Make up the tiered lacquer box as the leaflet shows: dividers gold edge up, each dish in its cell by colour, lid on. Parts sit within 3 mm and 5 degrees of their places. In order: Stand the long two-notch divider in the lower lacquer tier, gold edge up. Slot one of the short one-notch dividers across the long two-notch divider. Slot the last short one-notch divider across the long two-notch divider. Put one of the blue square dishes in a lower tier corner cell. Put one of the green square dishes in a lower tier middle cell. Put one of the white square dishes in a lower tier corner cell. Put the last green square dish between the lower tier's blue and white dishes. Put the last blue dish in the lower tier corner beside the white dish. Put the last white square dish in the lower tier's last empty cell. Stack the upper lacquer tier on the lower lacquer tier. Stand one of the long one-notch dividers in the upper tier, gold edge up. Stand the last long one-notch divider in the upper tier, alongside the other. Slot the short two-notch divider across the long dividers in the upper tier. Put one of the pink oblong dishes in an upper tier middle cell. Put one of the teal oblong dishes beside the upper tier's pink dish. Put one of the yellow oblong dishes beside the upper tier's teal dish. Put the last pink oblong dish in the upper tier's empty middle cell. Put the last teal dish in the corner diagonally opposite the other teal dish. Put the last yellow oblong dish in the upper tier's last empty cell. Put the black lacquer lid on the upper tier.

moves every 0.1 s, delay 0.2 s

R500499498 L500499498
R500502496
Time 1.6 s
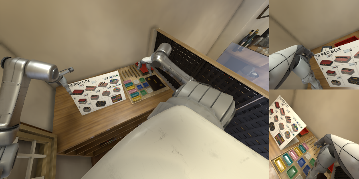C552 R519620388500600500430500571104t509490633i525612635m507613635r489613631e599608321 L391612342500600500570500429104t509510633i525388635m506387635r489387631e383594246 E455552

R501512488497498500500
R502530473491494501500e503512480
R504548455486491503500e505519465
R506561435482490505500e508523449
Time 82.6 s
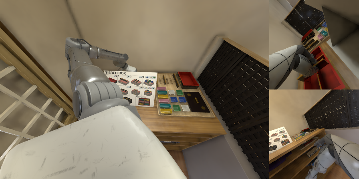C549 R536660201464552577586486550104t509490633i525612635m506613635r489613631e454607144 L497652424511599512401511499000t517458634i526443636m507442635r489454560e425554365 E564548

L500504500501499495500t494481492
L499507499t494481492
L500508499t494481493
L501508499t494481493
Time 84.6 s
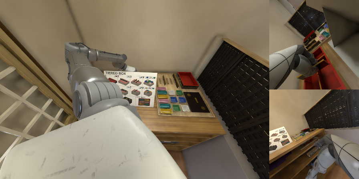C549 R536661201464552577586486550104t509490633i525612635m506613635r489613631e454607144 L498653425516598513401516499000t517458634i527445635m507442635r489454560e422558363 E564548

L501501499499496503500t494480492
L502502499499493505500t494480492
L502504499500495504500t494480492i497512495
L501507498t494480492
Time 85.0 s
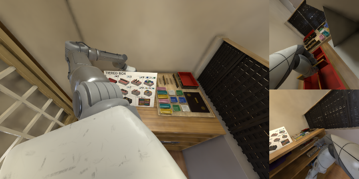C549 R536661201464552577586486550104t509490633i525612635m506613635r489613631e454607144 L498654425512598512401513494000t517458634i526444636m507442635r489454560e425554365 E564548

L500509499t494480492
L500508499t494480492
Lt494480492
L500500499t494480492
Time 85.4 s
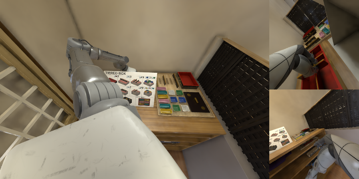C549 R536661201464552577586486550104t509490633i525612635m506613635r489613631e454607144 L498657425510599513401511491000t517458634i527444636m507442635r489454560e426556366 E564548

Lt494480492
Lt494480492
Lt494480492e503498502
Lt494480492e506494504
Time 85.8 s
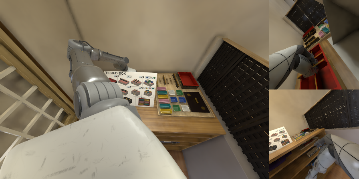C549 R536661201464552577586486550104t509490633i525612635m506613635r489613631e454607144 L498658425510599513401511491000t517458634i527444635m507442635r489454560e426556366 E564548

Lt494480492e509490506
Lt494480492e509491506
Lt494480492e508493505
Lt494480492
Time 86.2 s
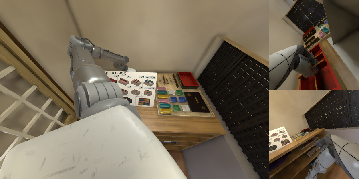C549 R536660201464552577586486550104t509490633i525612635m506613635r489613631e454607144 L498657425510599513401511492000t517458634i527444635m507442635r489454560e429552367 E564548

Lt494480492
Lt494480492i495512495
Lt494480492
Lt494480492
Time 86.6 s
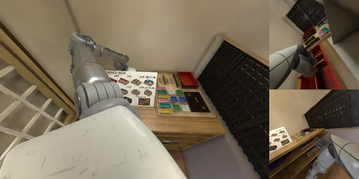C549 R536660201464552577586486550104t509490633i525612635m506613635r489613631e454607144 L498657425510599513401511491000t517458634i526444636m507442635r489454560e430550368 E564548

Lt494480492
L501501500500501501500t494480492
L501503500t494480492
L501505500500500501500t494480492
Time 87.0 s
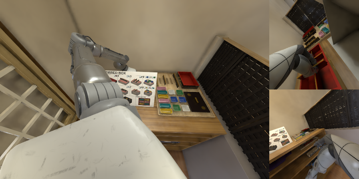C549 R536660201464552577586486550104t509490633i525612635m506613635r489613631e454607144 L498657425509599513401510492000t517458634i524444636m507442635r489454560e430551368 E564548

Re500499501 L500507500t494480492e498511499
L500508500t493480492e495514497
L500508500t493480492
L500510500t493481492
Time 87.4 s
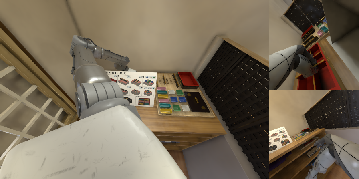C549 R536660201464552577586486550104t509490633i525612635m506613635r489613631e454607144 L498660425508599512401509492000t517458634i524444636m507442635r489454560e430554368 E564548

L500513500t493481492
L500514500t493481493
L500512500t493481493i498512495
Lt493481493
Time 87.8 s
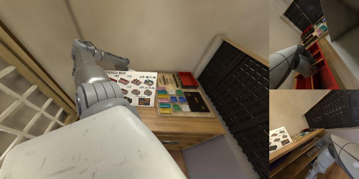C549 R536660201464552577586486550104t509490633i525612635m506613635r489613631e454607145 L498663425509599513401510492000t517458634i524444636m507442635r489454560e430558368 E564548

Lt493480492
Lt493480492
Lt493480492
Lt498506500i500496501m500496500
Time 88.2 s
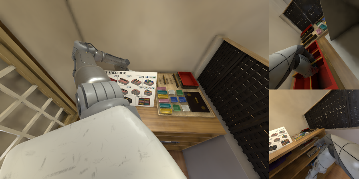C549 R536660201464552577586486550104t509490633i525612635m506613635r489613631e454607145 L498664425508599513401510492000t517458634i525444636m507442635r489454560e430559368 E564548

Lt499506499i499496501
Li499496501m499495500
Lt499507499i499496500m500495499
Lt499503500i500496500m500496500
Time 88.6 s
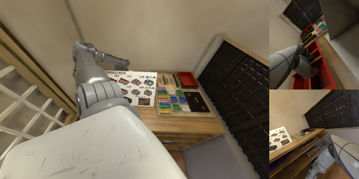C549 R536660201464552577586486550104t509490633i525612635m506613635r489613631e454607144 L498665425508599513401509492008t516463633i524441636m506438635r489454560e430560368 E564548

Lt500501501i501496500
L500499498i501496500m500499501
Lt500499501i501496500
hold
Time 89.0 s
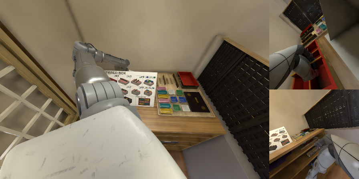C549 R536660201464552577586486550104t509490633i525612635m506613635r489613631e454607144 L498665425508599513401509492015t516466633i525437636m506435635r489454560e430559368 E564548

Li500499499
Li500501499
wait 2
L500488500
L500476500
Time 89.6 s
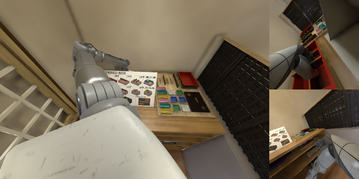C549 R536660201464552577586486550104t509490633i525612635m506613635r489613631e454607144 L498665425508599513401509492015t516466634i525435635m506434635r489454560e430559368 E564548

L501469499e493480497
L501469499
L500481499
L501493499
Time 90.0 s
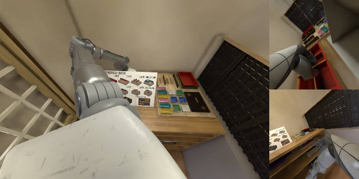C549 R536660200464552577586486550104t509490633i525612635m506613635r489613631e454607144 L498655425508599513401509492015t516466634i525435635m506434635r489454560e428550367 E564548

L501499500
hold
hold
hold
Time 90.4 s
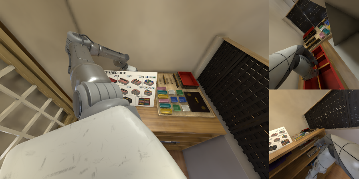C549 R536660201464552577586486550104t509490633i525612635m506613635r489613631e454607144 L498652425508599513401509492015t516466634i525435635m506434635r489454560e428549367 E564548

L499491505497502502500t500497500i500503500m500503500r500503512
L498484514495504503500t501496500i500505500m500505500
L497487523494505504500t501496500
L496496528493505505500t501496500i500505500m500505500
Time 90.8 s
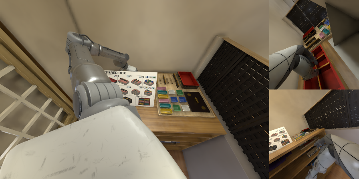C549 R536660201464552577586486550104t509490633i525612635m506613635r489613631e454607144 L497650427507599510400507494012t516464634i525436635m506436635r489456566e429549368 E564548

L498504523494504505500t501496500i500505500m500505500
L499510514497503504500i500505500m500505500
L500506505499501502500t501496500i500504500m500504500
L500501500t501496500
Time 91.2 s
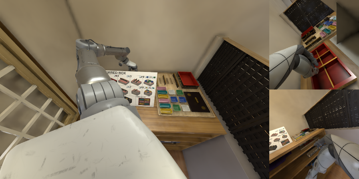C549 R536660200464552577586486550104t509490633i525612635m506613635r489613631e454607144 L496650436501600500400501501001t517459634i525442636m506442635r489457572e436561371 E564548

hold
Lt500498499i500502499m500501499r500500499
L500499499t501492497i499505498m500505498r500500498
Lt501485494i498508496m500507496r500500497
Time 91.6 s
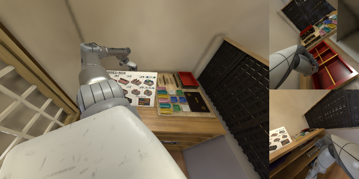C549 R536660200464552577586486550104t509490633i525612635m506613635r489613631e454607144 L496651438500600500400500501000t517456634i526444636m506445635r489457572e437562371 E564548

Lt500493498i499504499m500503499r500500497
Lt500498500i499502500m499500500r500500497
Li499502499m499500500r500500497
Lt500498499r500500497
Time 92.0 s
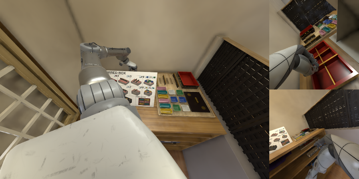C549 R536660200464552577586486550104t509490633i525612635m506613635r489613631e454607144 L496651437500600500400500501000t518455634i526445636m507447634r489457568e437562371 E564548

Lt500497499r500499498
Lm501500500
L502501499
L505503498i501499500
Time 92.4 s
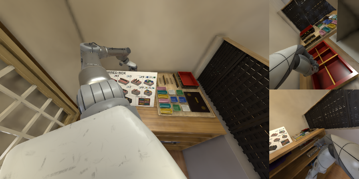C549 R536660200464552577586486550104t509490633i525612635m506613635r489613631e454607144 L496651437500600500400500501000t517457634i525448635m506447634r489456565e437562371 E564548

L505505498
L503507499
L500508499t501497499
L500507499i500498500r500500501
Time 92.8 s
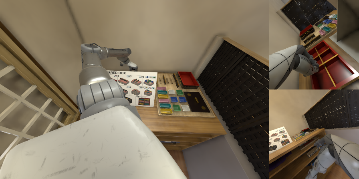C549 R536660200464552577586486550104t509490633i525612635m506613635r489613631e454607144 L497653437500600500400500501000t517457635i525448635m507447635r489456565e438564371 E564548

L500504499i500498500
hold
L500495499
L501489499
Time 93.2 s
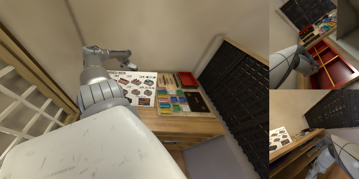C549 R536660200464552577586486550104t509490633i525612635m506613635r489613631e454607144 L497656437500600500400500501000t517458634i525448635m507447635r489456566e438566371 E564548

L501482499i501498500e499484501
L500475499i501498500
L500480499i501498500
L500491498r500500499
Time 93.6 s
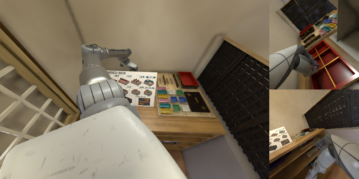C549 R536660200464552577586486550104t509490633i525612635m506613635r489613631e454607144 L497652437500600500400500501000t517458634i525448635m507447635r489456566e438563371 E564548

hold
hold
hold
L500499499r500500501
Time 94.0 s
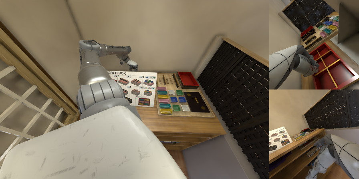C549 R536660201464552577586486550104t509490633i525612635m506613635r489613631e454607144 L497647437500600500400500501000t517458634i526448635m507447635r489456565e437559371 E564548

Lt501497498
hold
hold
L504488497
L510478493i501497500r500500499
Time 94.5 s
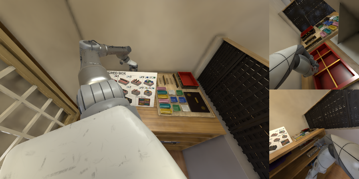C549 R536660200464552577586486550104t509490633i525612635m506613635r489613631e454607144 L497648437500600500400500501000t517458634i525448635m507447635r489456566e437559371 E564548

L522478485500501501500i501497500
L533484478500501502500i501497500
L542490474500501502500
L545494472500501502500
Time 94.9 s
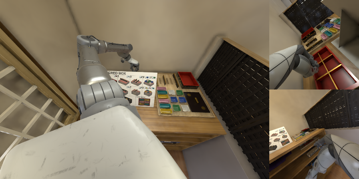C549 R536660200464552577586486550104t509490633i525612635m506613635r489613631e454607144 L504640433499600500400499502000t517458633i526448635m507447635r489456565e438550372 E564548

L546496471500501502500
L546498471500500502500
L546499471500500502500
L546498470501501502500
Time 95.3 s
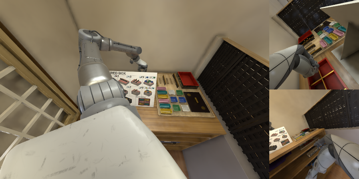C549 R536660201464552577586486550104t509490633i525612635m506613635r489613631e454607144 L523638421495600500400495503000t517458633i526448635m507447635r489456565e442548374 E564548

L547499470501501502500e518514507
L546499471500501502500i500497500
L546499470500501502500i500497500
L545499471
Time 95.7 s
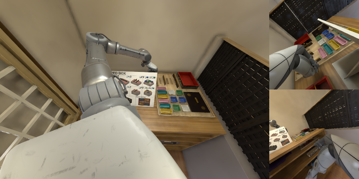C549 R536660201464552577586486550104t509490633i525612635m506613635r489613631e454607144 L543638408490600500401490504000t517458633i526448635m507447635r489456565e451554377 E564548

L542499473500501501500i501498500
L538500475500501502500i501498500
L532503479
L524505484i501497500
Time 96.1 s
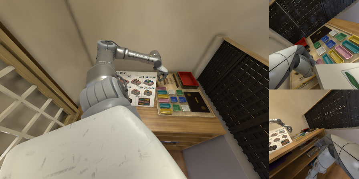C549 R536660201464552577586486550104t509490633i525612635m506613635r489613631e453607144 L562638397487599500401487505000t517458633i525448635m507447635r489456565e463565379 E564548

L512503490501500500500i501497500
Li501497500
Li501497500
L499499499i501497500
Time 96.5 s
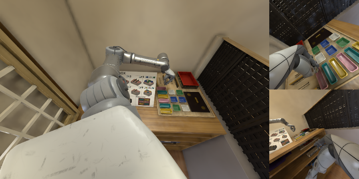C549 R536660201464552577586486550104t509490633i525612635m506613635r489613631e453607144 L570640391486599501401486505000t517458633i526448635m507447635r489456565e467570379 E564548

Li501497500 B499500499
Li501497500 B491504491
B478510477
B465516463
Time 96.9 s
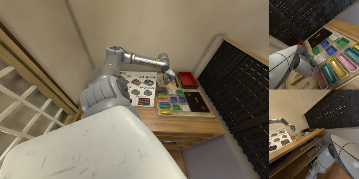C549 R536660201464552577586486550104t509490633i525612635m506613635r489613631e451607144 L570640391486599501401486505000t517458633i526448635m507447635r489456565e467570379 E564548

Li500497500 B458519456
Li500497500 B457520456
Li501497500 B464517462
Li501498500 B477511475
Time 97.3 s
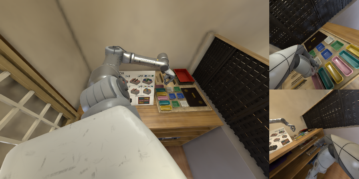C549 R535660201464552577586486550104t509490633i525612635m506613635r489613631e449606145 L570639391486599501401486505000t517458633i525448635m507447635r489456565e467570380 E564548

hold
Li501497500
Li501497500
Li501497500
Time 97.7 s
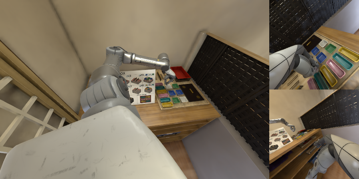C549 R537660201464552577586486550104t509490633i525612635m506613635r489613631e455607144 L571640391487599501401487505000t517458633i526448635m507447635r489456565e470570379 E564548

hold
hold
hold
hold
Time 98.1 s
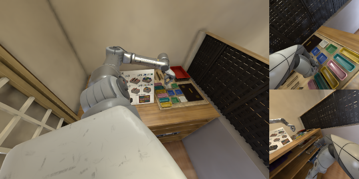C549 R536660201464552577586486550104t509490633i525612635m506613635r489613631e453607144 L570640391486599501401486505000t517458633i526448635m507447635r489456565e468570379 E564548

hold
hold
L512498498500499500500t500498500i501494502
L526499497500498500500t500501500i502491502m500496500r500500502
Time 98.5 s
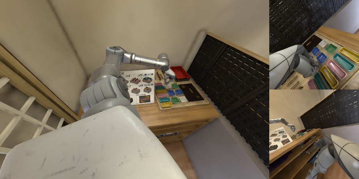C549 R536660201464552577586486550104t509490633i525612635m506613635r489613631e453607144 L570640391486599501401486505000t517458633i526448635m507447635r489456565e467570379 E564548

L538499496500496500500t499506500i501491501m500491501r500501505
L545499496500495500500t498509501i500489501m500489501r500501506
L550500495501495500500i500489501
L553502495501494500500t499503500i500491500m500496500
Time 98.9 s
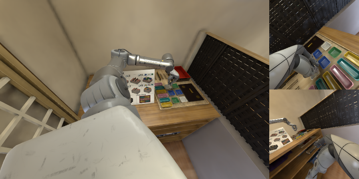C549 R536660201464552577586486550104t509490633i525612635m506613635r489613631e453607144 L583640390486599499401486501003t517461634i526443637m507441635r489456568e482577378 E564548

L552506495501494499500i501493500m500498500
L546511495501495499500i501494499
L533518496501496499500i500499498
L519525497501496499500
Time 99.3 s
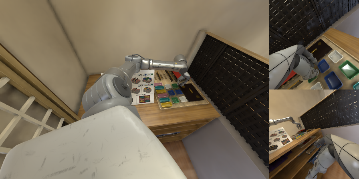C549 R536660201464552577586486550104t509490633i525612635m506613635r489613631e453607144 L605643389486599498401485493015t516465634i526434637m507435635r489457571e503584373 E564548

L507526499501497499500t500499501i499503499
L501523499
L499514499i500501500
L499504499
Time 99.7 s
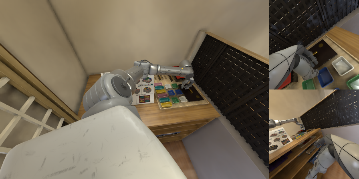C549 R535660201464552577586486550104t509490633i525612635m506613635r489613631e453607144 L613653388486599497402486488015t516465634i526434636m507434635r489457571e510589369 E564548

L499499499501499500500
hold
hold
L499510497
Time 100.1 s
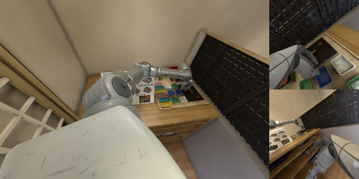C549 R536660201464552577586486550104t509490633i525612635m506613635r489613631e453607144 L613655388486599498402486487014t516464635i526435636m507434635r489457571e510590368 E564548

L499520496500499499500
L499522497
L500517498
L500509498
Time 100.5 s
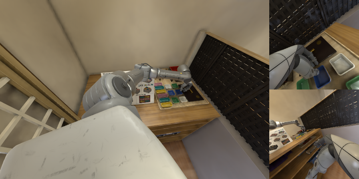C549 R536660201464552577586486550104t509490633i525612635m506613635r489613631e453607144 L612660387486599498402486487014t516464635i526435636m507434635r489457571e510593367 E564548

L499501499501500500500
hold
hold
hold
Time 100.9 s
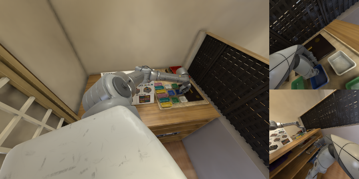C549 R536660201464552577586486550104t509490633i525612635m506613635r489613631e453607144 L612665387487599498402486486014t516464635i526435636m507434635r489457571e510595366 E564548

hold
Lt502490499i500503500m500505500
hold
Lt502491498i500503500m499505499
Lt501495499i499505499m499506498
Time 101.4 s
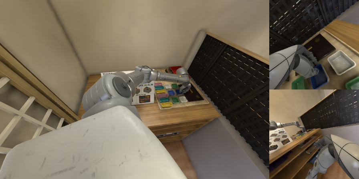C549 R536660201464552577586486550104t509490633i525612635m506613635r489613631e453607144 L612665387487599498402486486004t517458634i526437636m507438636r489457571e510595366 E564548

Lt501495498i499505499m499507497
Lt501493498i499505499m500507497
Lt502491497i499506498m500507496
Lt502489496i498507497m500507496
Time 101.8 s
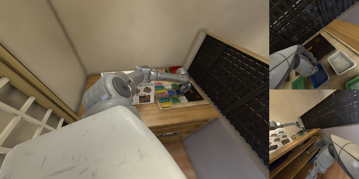C549 R536660201464552577586486550104t509490633i525612635m506613635r489613631e453607144 L612665387487599498402486486000t517456634i525440636m506441635r489457571e510595366 E564548

Lt502488495i498507497
Lt503486495i498507497
hold
hold
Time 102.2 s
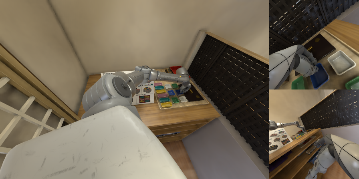C549 R536660201464552577586486550104t509490633i525612635m506613635r489613631e453607144 L612665387487599498402486486000t518456634i524440635m507442634r489457571e510595366 E564548

L500492499
L500485499
L499479499
L499477499e497487508
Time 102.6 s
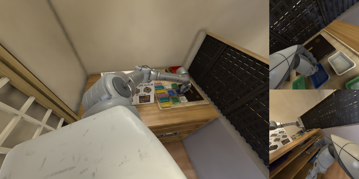C549 R536660201464552577586486550104t509490633i525612635m506613635r489613631e453607144 L612662387487599498402486486000t518455634i524440635m507442634r489457571e510594366 E564548

L500484499
L500493499
hold
hold
